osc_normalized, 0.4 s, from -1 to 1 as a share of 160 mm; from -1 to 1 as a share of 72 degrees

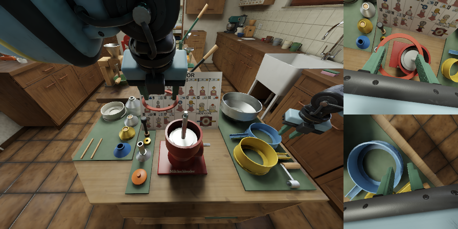R 522 -503 891, 15 -10 -98, -50 -86 1, 28. L 472 31 1121, 46 2 -89, 1 -100 -1, 64. Base. Head 0 42. Camera 208 0 1288, 74 0 -67, 0 -100 0

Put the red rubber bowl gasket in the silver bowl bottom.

[0.000, 0.000, 0.000, 0.000, 0.000, 0.000, 0.49, -0.041, -0.394, -0.138, 0.000, 0.000, 0.000, -0.23, 0.000, 0.000, 0.000, 0.000, 0.000]
